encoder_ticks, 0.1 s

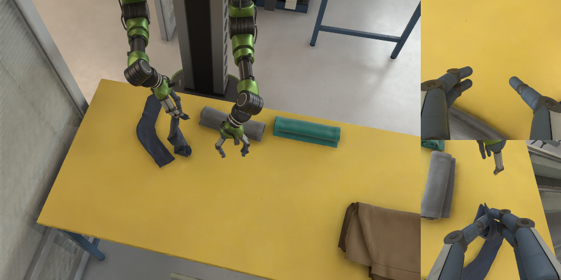R joints -22 20 85 35 -110 16, 566 94 1030, 35 56 -75, 92 -4 40, 0, tips 0 -7 147, 12 5 147, -12 5 148. L joints 17 13 79 40 -71 81, 635 322 922, 35 14 -93, 38 -93 0, 60, tips 0 39 146, 12 -38 147, -12 -38 147. Torso joints 769. Base. Camera 1323 444 2328, -45 -14 -88, -24 97 -3
1803,2278,3018,2451,792,2229,0,0,-7,147,12,5,147,-12,5,148,2237,2200,2946,2504,1238,2975,60,0,39,146,12,-38,147,-12,-38,147,769,0,0,2048

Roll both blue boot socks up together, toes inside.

1781,2241,3062,2378,804,2212,0,0,12,137,12,-10,140,-12,-12,140,2237,2200,2946,2504,1238,2975,60,0,39,146,12,-38,147,-12,-39,147,769,0,0,2048
